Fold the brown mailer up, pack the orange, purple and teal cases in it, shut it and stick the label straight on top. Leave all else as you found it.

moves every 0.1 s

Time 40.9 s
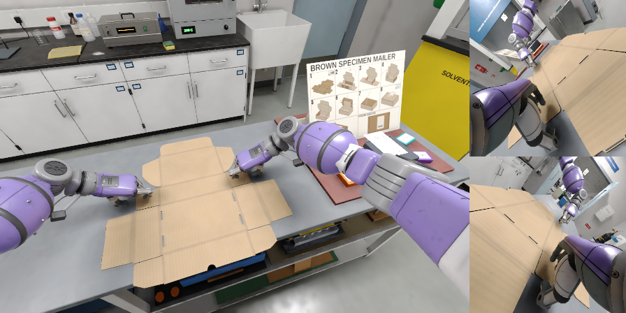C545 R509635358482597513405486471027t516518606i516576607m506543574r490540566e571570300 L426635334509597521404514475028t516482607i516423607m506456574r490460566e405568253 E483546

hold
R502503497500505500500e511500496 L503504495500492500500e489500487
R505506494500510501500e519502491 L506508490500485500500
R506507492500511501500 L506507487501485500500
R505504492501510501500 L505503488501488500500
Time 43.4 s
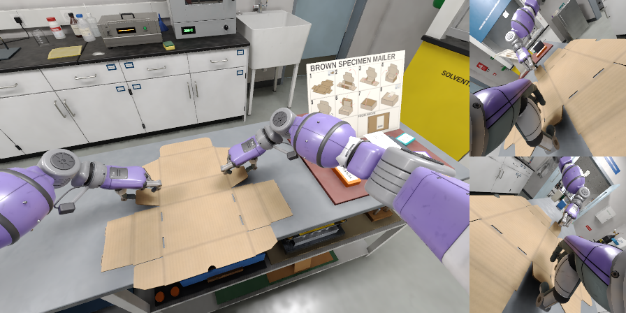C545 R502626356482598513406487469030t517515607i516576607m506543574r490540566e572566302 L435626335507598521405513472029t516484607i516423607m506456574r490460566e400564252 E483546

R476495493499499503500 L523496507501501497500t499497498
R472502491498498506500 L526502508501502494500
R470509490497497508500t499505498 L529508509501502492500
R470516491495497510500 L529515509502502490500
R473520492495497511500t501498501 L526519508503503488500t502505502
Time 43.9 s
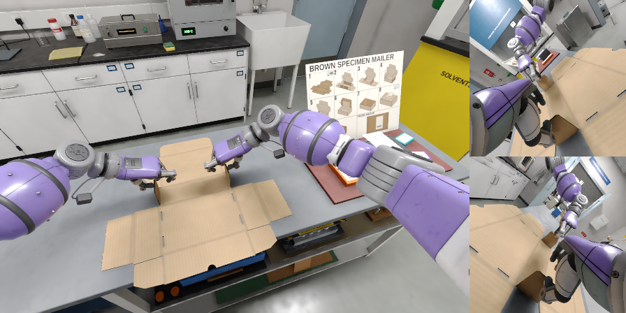C545 R489622353473596510408477467020t515524604i516576607m506543574r490540566e567568303 L448622340517596524406523475021t514476604i516423607m506456574r490460566e404566256 E483546

R476518494495498515500t501494502 L522519508504503485500t502508502
R479510494496498517500t501496501 L520510507506503484500t502504501
R486519493496497515500t500497501 L515519502505502486500t501503501
R491521496497498511500t501497501 L510521502504502489500
R497507499499500504500 L503507501501501496500
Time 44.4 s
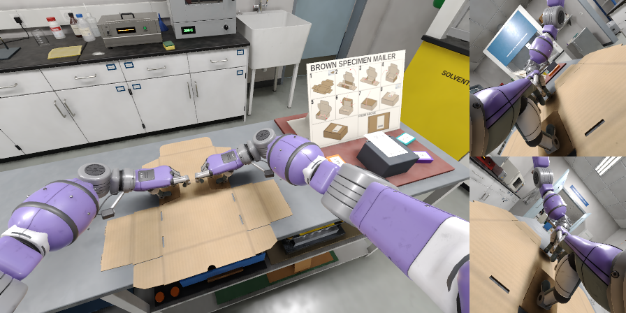C545 R479632348450586500419453466027t516517606i516576607m506543574r490540566e553576299 L458632341541586529414547482029t517484607i516423607m506456574r490460566e418576259 E483546

R502489501501501497500 L499489499499499503500t500501500
R505480501502501494500 L496480497498499506500
R509475499502501493500e528487504 L493475495498499507500t499500500e473485490
R516472495502501491500 L490472488497498509500t499499499e467479486
R522471490503502489500t500501499 L487471479497498511500
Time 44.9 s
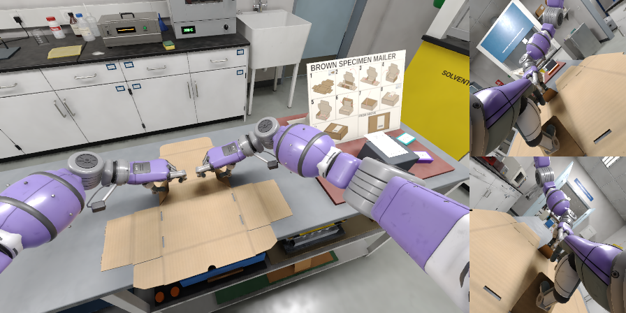C545 R484622348459591504413463466029t516516607i516576607m506543574r490540566e566572300 L455622339531591527410537479030t516484607i516423607m506456574r490460566e407570254 E483546

R528480482503502490500 L487480469497498510500
R532491475503502492500 L488491461497498508500
R535502469502501493500 L489502455497499506500
R534509466501500495500 L491509452498500505500e477491464
R534512465501500496500 L492512451498500504500e479490464
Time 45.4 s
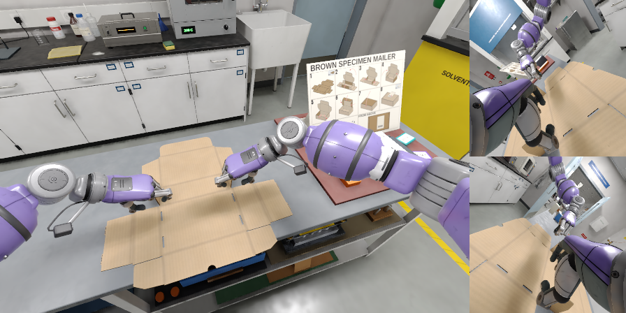C545 R501619335474596510408478468027t516517606i516576607m506543574r490540566e589565293 L448619318516596523406522474028t516483606i516423607m506456574r490460566e391562236 E483546

R534512465501501496500 L491512452498500504500
R534513465501501495500 L491513453498499504500
R532514468501500496500e528483480 L492515456499499504500
R526518473500500497500 L494518463499500503500
R522522478 L495522469
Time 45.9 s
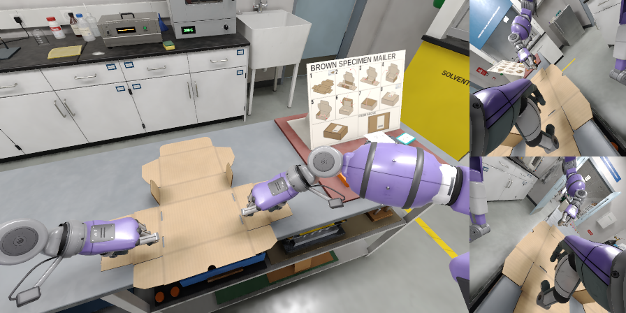C545 R518626317481597513406486469027t516518606i516576607m506543574r490540566e606558282 L444626294508597521405514473028t516483606i516423607m506456574r490460566e384557219 E483546

R516525483 L496525476
R513526486 L498526481
R507516492 L499516490
hold
hold
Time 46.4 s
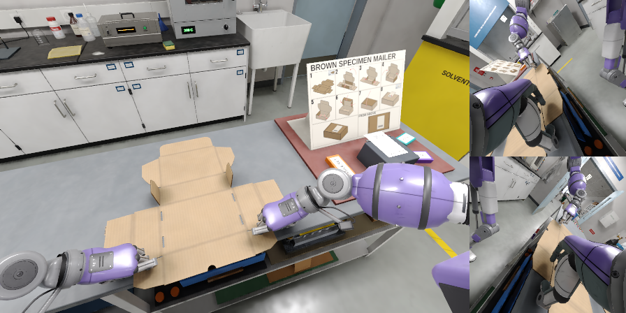C545 R524635311481597512406486469027t516518606i516576607m506543574r490540566e608559277 L442635286508597521405514473028t516483606i516423607m506456574r490460566e384559213 E483546

hold
R496505500 L502505502
R493509499 L505509504
R490507498 L508507504
R490502498 L510501504
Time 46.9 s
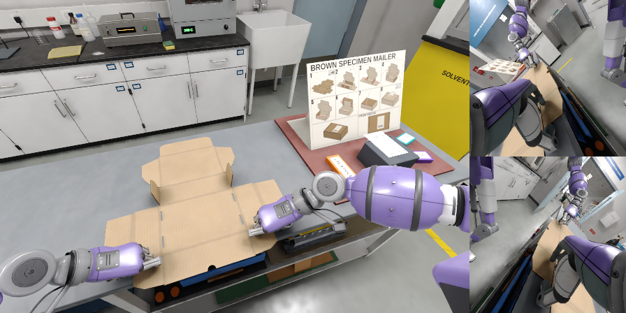C545 R521637311481597512406486469027t516518606i516576607m506543574r490540566e606561278 L445637287508597521405514473028t516483606i516423607m506456574r490460566e385561215 E483546

R492496498t500499500 L508496502
R496490498 L504490501
R494483498500500500500t499501500 L506482502500500500500t500499500
R491478497 L509477503e496490504
R487477496 L513477504t499497499e497491507
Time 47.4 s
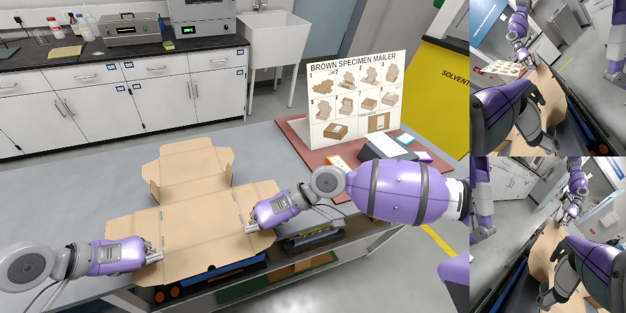C545 R518630310482598513406487469030t517515608i516576607m506543574r490540566e607559279 L448630288507598521405513472031t517485608i516423607m506456574r490460566e384558216 E483546

R483480494t499503498 L517480505
R479488493499500502500t499504498 L521488506500501498500t499496498
R476495492499499504500 L524495507501501496500t499495498
R473502491498498506500t499505498 L527502508501502494500
R470509491496498508500 L530508509502502491500
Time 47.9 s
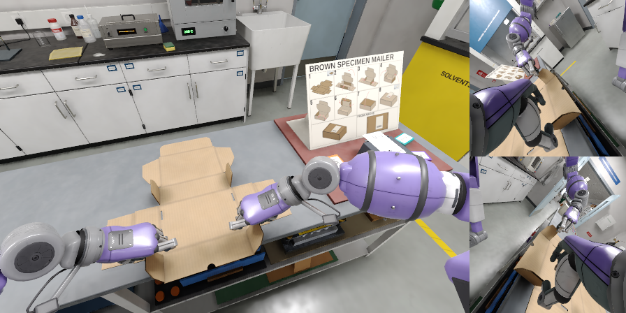C545 R508621308478597513407483468023t514521605i516576607m506543574r490540566e605559283 L457622292511597523405517474023t514478604i516423607m506456574r490460566e384558222 E483546

R470515491495498510500 L529515510502502489500
R473518492495497512500 L526518509503503488500t502505503
R475514494495497516500t502494502 L524513508505503485500t501506502
R480512492495497517500t501496501e487523491 L521512504506503484500t501504501
R486519493496498515500t501496501 L515519503505502485500t500503501
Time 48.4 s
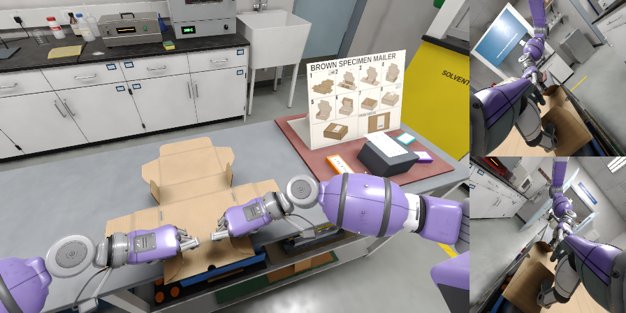C545 R495629303455589502416458466027t516518606i516576607m506543574r490540566e598571280 L471629295535589527411541480028t516482606i516423607m506456574r490460566e391570223 E483546

R490520497498498511500 L509520503504502489500t501503501
R496507499499499504500t500498501 L503507501502501496500
R502489501501501498500 L499489500500499502500
R504481503502501495500 L496480500498499505500e485478507
R506476506502501494500 L492476501498499507500
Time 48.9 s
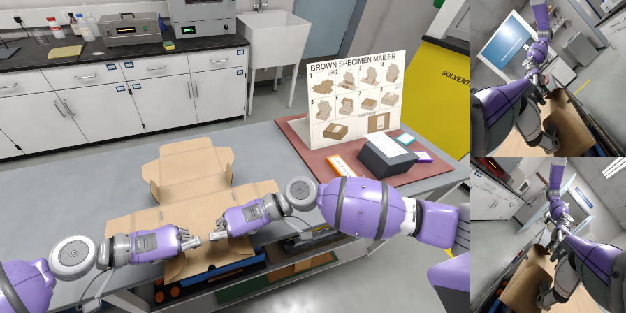C545 R495627303454589503416458466029t516516607i516576607m506543574r490540566e597573279 L471627295536589528412542480030t517484607i516423607m506456574r490460566e392572222 E483546

R509473512503501491500 L485473505497499509500t500499499
R513473519503502489500t500501499 L479473508497498510500
R520479524503502489500 L470479509497498510500
R527488528502502491500e508479507 L463488508497498509500t499499500
R532500529502501493500 L457500506497499507500
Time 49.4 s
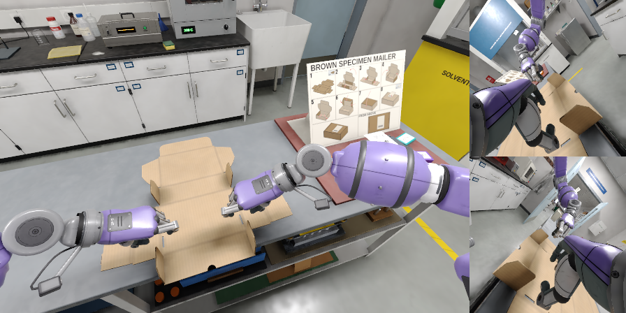C545 R506616315471595509409475468028t516517607i516576607m506543574r490540566e602560284 L455616299520595524406525475028t516483607i516423607m506456574r490460566e385558224 E483546

R536508529502501495500 L454508505498499506500
R538512529501501496500 L453512503499499505500
R537513529501501495500 L453512503499499505500e497493494
R536514528502501495500 L454513503498500504500
R535515528502501495500 L455515504498499505500
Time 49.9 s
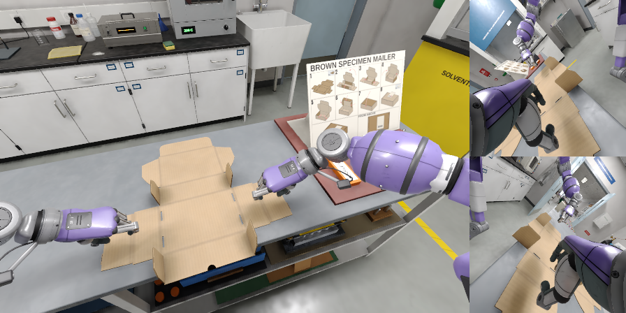C545 R526623331479597512406483469028t516517607i516576607m506543574r490540566e604558284 L429623301511597521405517474028t516483607i516423607m506456574r490460566e383555220 E483546

R527519523501500496500 L464520504499499504500
R519521520501500497500 L473522505499500503500
R512526516 L481526506499500502500
R507526512501501498500 L488526507
R503518506 L494518504
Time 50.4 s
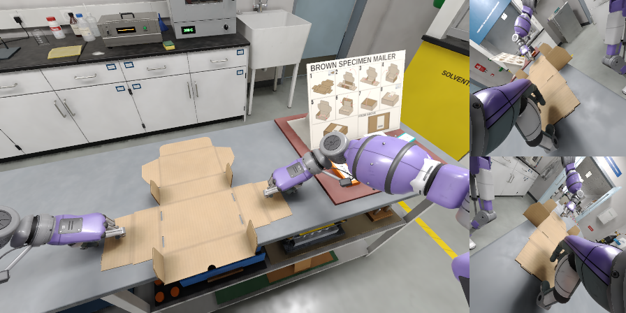C545 R534635340483598513406488469028t516517607i516576607m506543574r490540566e599563286 L418636303507598520405513473028t516483607i516423607m506456574r490460566e386561223 E483546

R501506502500500499500 L498506501500500501500
hold
hold
R498505500 L501504501
R496508500 L503508502
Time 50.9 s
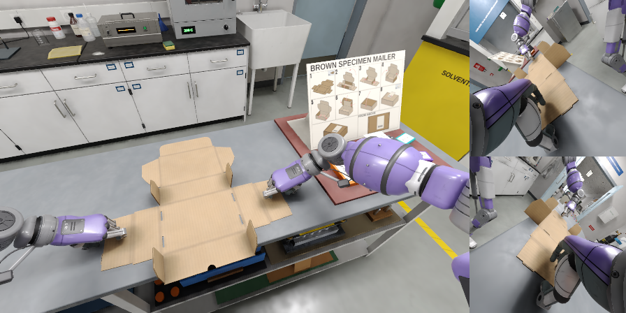C545 R534637340483598513406488469028t516517607i516576607m506543574r490540566e597565286 L418637304507598520404512473028t516483607i516423607m506456574r490460566e387562225 E483546

R492506498e497501503 L507506502
R490501497500500501500 L509501503
R493497497499499505500 L507496502502500496500
R497491499497498509500 L504491501503501491500e500501498
R497487499496498512500 L503487500503502488500t500499499e500501498
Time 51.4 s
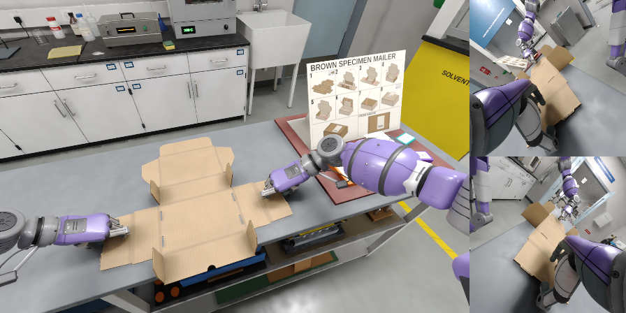C545 R531635339475596510408479468029t516515607i516576607m506543574r490540566e597565286 L421635305514596523406520474030t516484608i516423607m506456574r490460566e387563225 E483546

R496486498496498512500t500502499 L503485501504503487500
R495486497497498512500 L505486501504503488500
R493484497497497512500t500503499 L507485501504502488500
R491485497496497512500t499504498 L510485501503502488500t499497498
R489485496496498510500 L512485502503503490500t500496498
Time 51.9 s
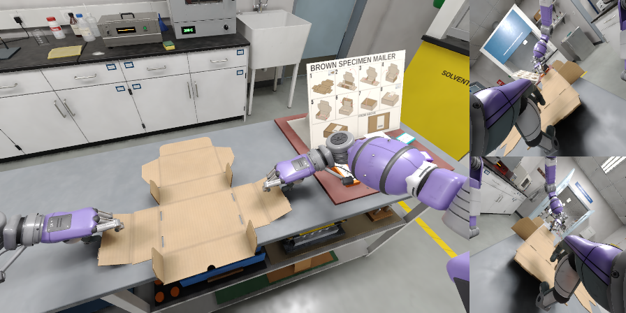C545 R529627338456590504415460467029t517516607i516576607m506543574r490540566e596567286 L422627305534590528411540479030t516484607i516423607m506456574r490460566e388564223 E483546

R486487495497498509500 L514487504502502491500t500496498
R483489494497498508500t499503499 L517489504502502492500
R481494494498498505500 L518494505501502494500
R480497494499499503500 L519497505
R480501494 L519501506
